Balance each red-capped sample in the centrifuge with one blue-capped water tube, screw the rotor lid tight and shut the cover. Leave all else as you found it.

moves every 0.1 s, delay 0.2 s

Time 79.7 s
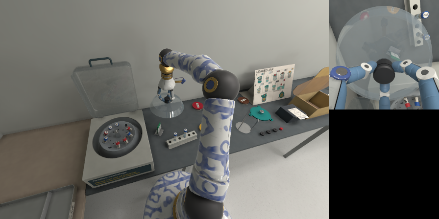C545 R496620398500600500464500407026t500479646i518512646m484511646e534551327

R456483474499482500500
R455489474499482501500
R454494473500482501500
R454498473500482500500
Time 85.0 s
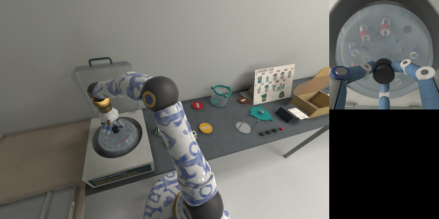C545 R427639358500600499405500532026t500478646i519511646m484510646e492550318

R501500501502555500500t501533480m529476474
R501500500502555500500
R501500500501555500500
R501500500501555500500
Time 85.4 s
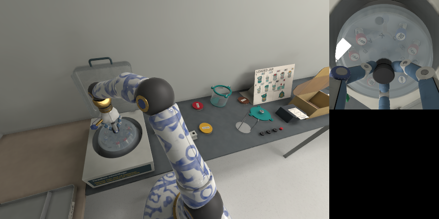C545 R427639358500600499455501589026t500478646i518511646m483510646e489548314

R501499500501554499500
R501499500501554499500
R500499500501554500500
R500499500502555500500
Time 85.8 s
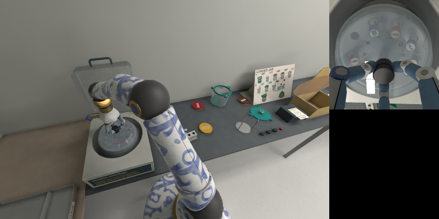C545 R427639358500600499532501595026t500478646i518511646m483510646e486547310

R500499500501555499500
R500499500501554499500t501533480i466475472
R500499500501554500500e494500494
R500499500501555500500
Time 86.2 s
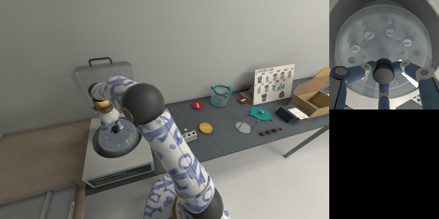C545 R427640358499600500590501544026t500478646i518511646m483510646e483547306

R500499500500553500500
R500499500500544499500
R499499500500535499500
R500499500500530500500e491502492
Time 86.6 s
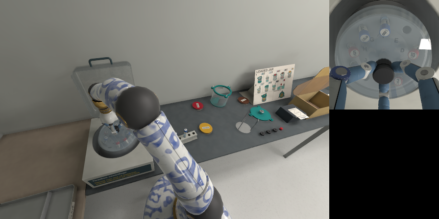C545 R427640358499600500595501469026t500478646i518511646m483510646e480547303

R500499501501525500500t501523488i476483484m522484485e484505484
R500498501500515499500t500506498i494495498m505496498e484505485
R500497501500505499500t500499500i501500500m499500500
Rt500498500i501500500m499500500
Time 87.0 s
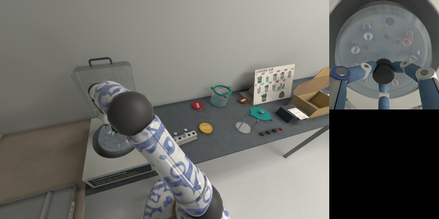C545 R427640358499600500572500431026t500478646i518512646m482510646e476548299

R500498500i501500499m499500499
Rt500498499i502500499m499500499
Rt500494500i505502499m495503499
Ri506502500m494503499
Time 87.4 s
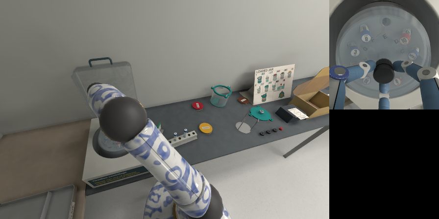C545 R427640358500600500569500427032t500476647i520513647m479512647e473549297

Rt500497500m495503500
R501500500500493500500t500499500m498501500
R501500501500473500500i501500500
R500500501499455500500
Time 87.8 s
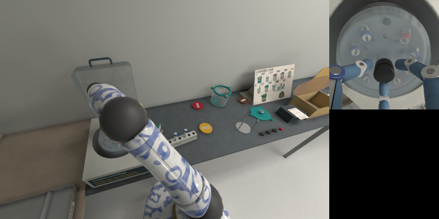C545 R427639358500600500569500428043t500471646i525515646m474515646e474549297

R500500501499446500500
R500500500499444500500
R501500500499444500500
R501500500499444500500
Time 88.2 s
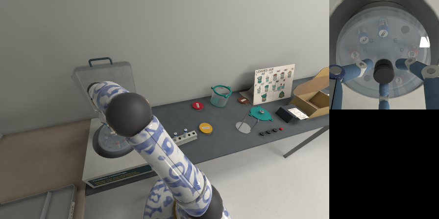C545 R427639358500600500599500483043t500470646i526515646m474515646e476548300

R500500500499445500500
R500499500499445500500
R500499500499444500500
R500500500499444500500
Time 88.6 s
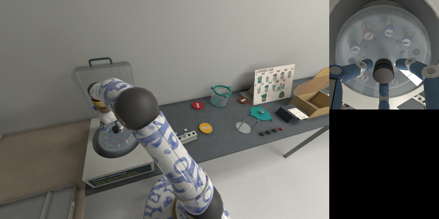C545 R427639358500600500580500559043t500470646i526515646m474515646e480547304

R500500500500444500500
R500500500500445500500
R500500500499444500500
R500500500499444499500
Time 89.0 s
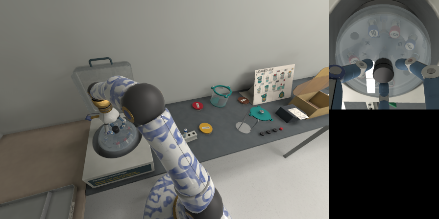C545 R427639358500600500513500599043t500470646i526515646m474515646e483547307

R500500500499444499500
R500500500499444500500
R501500500499445500500
R501500500499444500500
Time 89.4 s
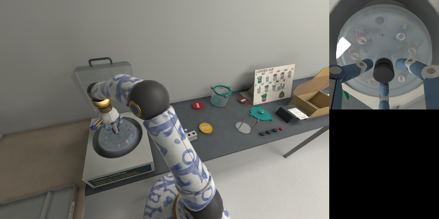C545 R427639358500600500438500578043t500470646i526515646m474515646e486547311

R500500500499445500500
R500500500499444500500
R500499500500444500500
R500500500500445500500
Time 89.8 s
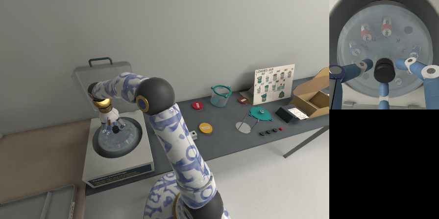C545 R427639358500600500400500510043t500470646i526515646m474515646e489548314

R500500500499445499500
R500500500499444499500
R500499500499444500500
R500500500499444500500
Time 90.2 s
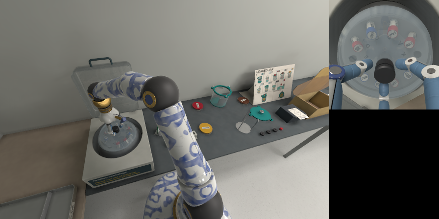C545 R427639358500600500424500435043t500470646i526515646m474515646e492549318

R500500500500444500500
R500500500500445500500
R500500499499444500500
R500500500499444500500
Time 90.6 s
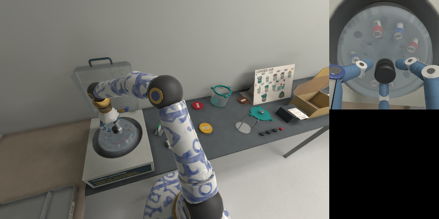C545 R427639358500600500494500400043t500470646i526515646m474515646e496551322

R500500500499444500500
R500500500500451500500t500503500i497498500m502499500
R500501500500471500500t500504500m503498500
Rt500504500i496498500
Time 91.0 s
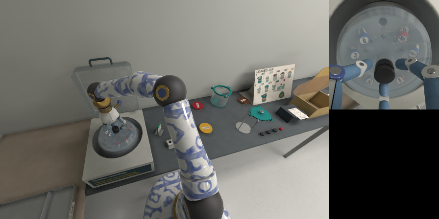C545 R427639358500600500567500426043t500470646i526515646m474515646e499554327

R500501500t500504500i496498500m503498500
Rt500504500m503498500
Rt500504500i496498500m503498500
Rt500504500i497498500m503498500
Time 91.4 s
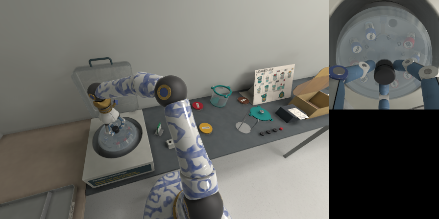C545 R427640358500600500578500438034t500476646i522513646m477513646e500555329

R500499500500507500500t500499500i496498500m499501500
R500499500500527500500t500502499i497498499m503499499
R500500500500545500500t500506498i493496497m507496497
R500500499501554501500t500508497i490496495m510494496
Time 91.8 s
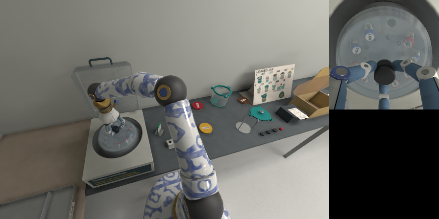C545 R427639358500600500573500432031t500477647i520511647m479513646e500555328

R500500499501556500500
R500499499501557500500
R499499500500556500500i489497496m509493496
R499499500501555500500t500507497
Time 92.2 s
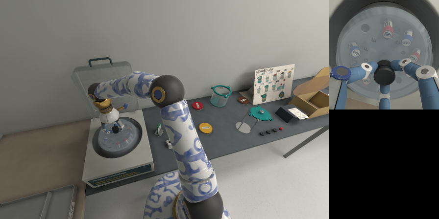C545 R427640358500600500505500400028t500479646i520509646m480513646e497552324

R499499500501556500500i489497495
R499499500501556500500
R499499500501556501500i488497495
R499499501501556501500
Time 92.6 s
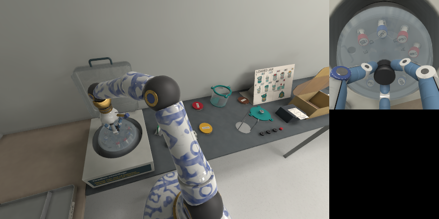C545 R427640358500600500432500427028t500479646i520509646m481513646e493550320

R499499501501556500500
R499499501501556500500
R499499501501556500500
R500499502501556500500
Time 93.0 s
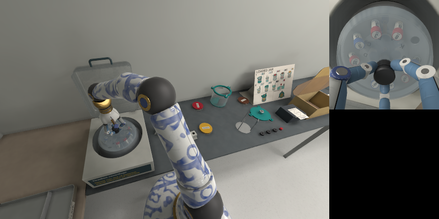C545 R427640358500600500400500498028t500479646i520509646m481512646e490548316

R500499502501555500500
R500499502501556500500
R500499502501556501500
R501499502501556501500i489499496m509495496
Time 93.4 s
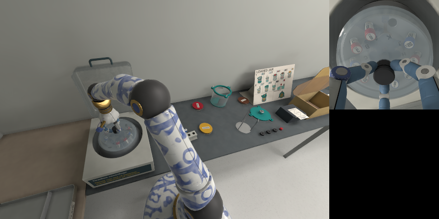C545 R427640358500600500429500570028t500479646i520509646m480512646e487548312

R501498502501555500500
R501498502501556500500
R501499502501556500500
R502498501501556500500
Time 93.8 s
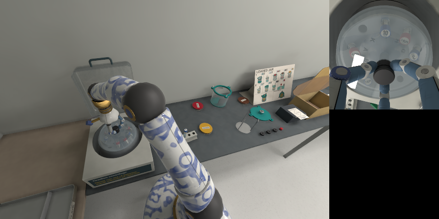C545 R427640358500600499501501600028t500479646i520509646m480512646e484547308

R502498501501556500500
R502498501501556500500
R502498501501556500500
R502498501501556500500
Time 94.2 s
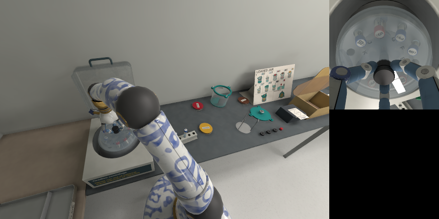C545 R427640358500600500573501569028t500479646i520509646m480512646e481547304

R502498500501556500500
R502498500501556500500
R501498500501556500500
R501498500501556500500
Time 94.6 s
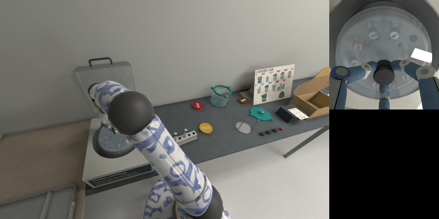C545 R427640358499600500600501495028t500479646i520509646m480512646e477548301

R501498499501549500500t500505498i494498498m507497497
R501497499500529500500t500501500i499499500m502499500
R501497499500510500500t500499500i501500500m499500500
R500497500t500498500i501501500m499501500
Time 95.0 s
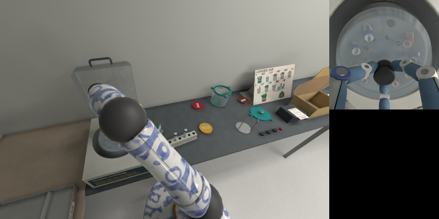C545 R427640358500600500571501430028t500479646i520510646m480512646e473549297

Rt500498499i501501499m498501499
Rt500498499i502502499
Rt500495500i504503500m496502500
Ri504504500
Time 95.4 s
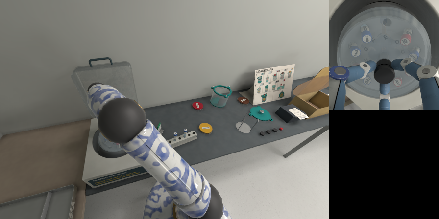C545 R427640358500600500569500427033t500476646i522510646m478514646e473549297

R501500500500493499500t500496501m498501501
R501500500499473499500
R500500500499455500500
R500500500499446500500t500499500i500501501
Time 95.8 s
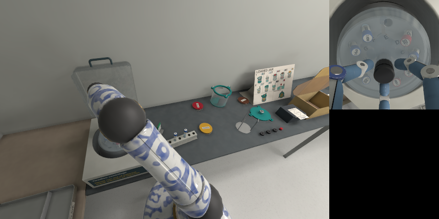C545 R427640358500600500574500433042t500471647i526514646m475515647e473549297

R500500500500444500500
R500500500499444500500
R501499500499444500500
R501499500499444500500
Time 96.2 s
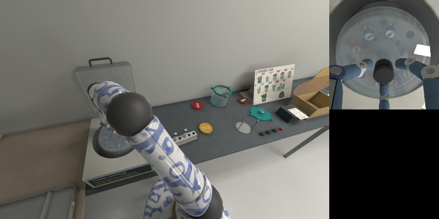C545 R427640358500600500600500503043t500470647i526515647m475515647e476548300

R500500499499444500500
R500500500499445500500
R500500500499445500500
R500500500499444500500
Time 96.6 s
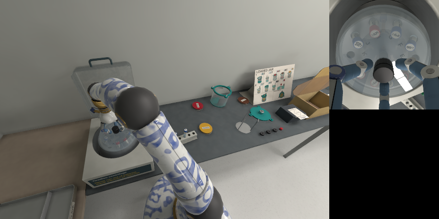C545 R427640358500600500567500574043t500470647i526515647m475515647e480547304

R500500500500444500500
R500500501500444500500
R501499500499445499500
R500500500499444499500
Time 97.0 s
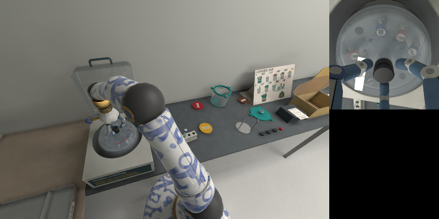C545 R427639358500600500493500600043t500470647i526515647m475515647e483547307

R500500500499444500500
R500500500499444500500
R500500500499444500500
R500500500499445500500
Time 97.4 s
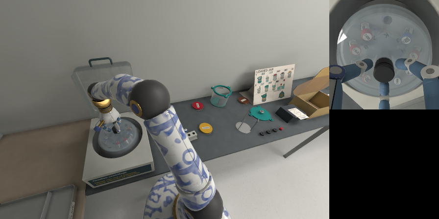C545 R427639358500600500423500564043t500470647i526515647m475515647e486547311

R500499500499445500500
R500499499499444500500
R500500500500444500500
R500500500500444500500
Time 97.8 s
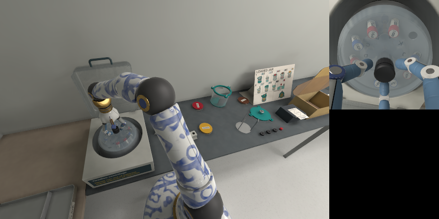C545 R427639358500600500401500490043t500470647i526515647m475515647e490548315

R500500500500444499500
R500500500499445499500
R500500500499445500500
R500500500499444500500
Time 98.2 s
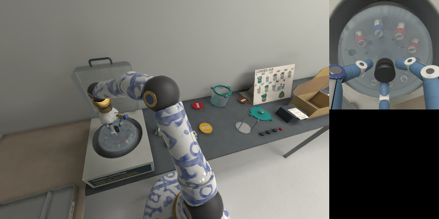C545 R427639358500600500439500421043t500470647i526515647m475515647e493549319

R500500500500444500500
R500500499499445500500
R500500500499445500500
R500499500499444500500
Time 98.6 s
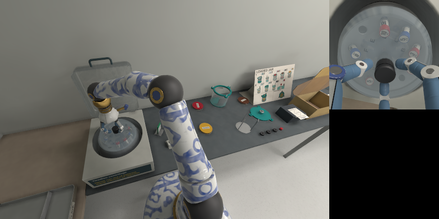C545 R427639358500600500514500401043t500470647i526515647m475515647e496552323

R500500500500451500500t500504500i496497500m504497500
R500501500500471500500t500505500i495497500m505497500
R500502500500490500500t500505500i495497500m505497500
Rt500505500i495497500m505497500
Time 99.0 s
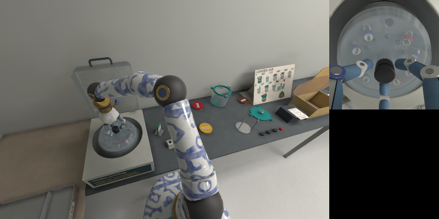C545 R427639358500600500576500435039t500472647i524514647m476514647e499554327

Rt500505500i495497500m505497500
Rt500505500i499499500m501499500
Rt500501499i496498498m503498498
R500500500500507500500t500504498i492496496m508495496
R501500500500527500500t500507496i488493494m512493494
